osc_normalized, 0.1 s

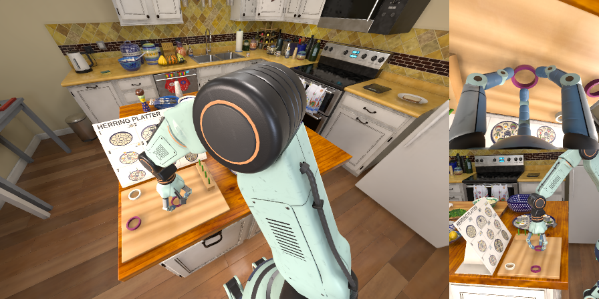R 397 205 48, 0 -1 -100, 27 96 -1, 43, tips 0 -28 146, 27 15 147, -25 15 146. Base. Camera 45 172 616, 64 -33 -70, -47 -89 0

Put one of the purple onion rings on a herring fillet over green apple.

[0.034, -0.084, 0.073, 0.000, 0.000, 0.000, 0.61, 0.000, 0.000, 0.000, 0.000, 0.000, 0.000, 0.000, 0.000, 0.000, 0.000, 0.000, 0.000]
